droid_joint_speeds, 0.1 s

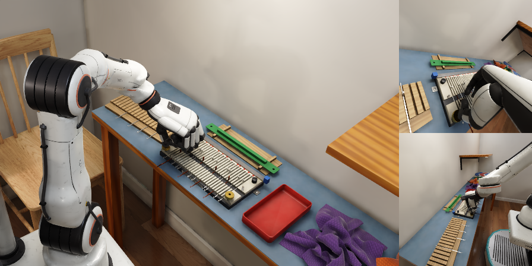R joints -38 -2 126 -69 73 90, 492 144 42, 7 -6 -100, 69 -72 9, 2, tips 24 49 155, 25 84 157, 9 62 106, -14 58 94, -31 56 85. Torso joints 339. Base. Camera -182 -648 936, 53 57 -62, 77 -63 8

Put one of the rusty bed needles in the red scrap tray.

[-0.02, 0.46, -0.54, 0.05, 0.95, 0.32, 0.98, 0.000, 0.000, 0.000, 0.000, 0.000, 0.000, 0.000, 0.000, 0.000, 0.000, 0.000, 0.000, 0.000, 0.000, 0.000, 0.000, 0.000, 0.000, 0.00]
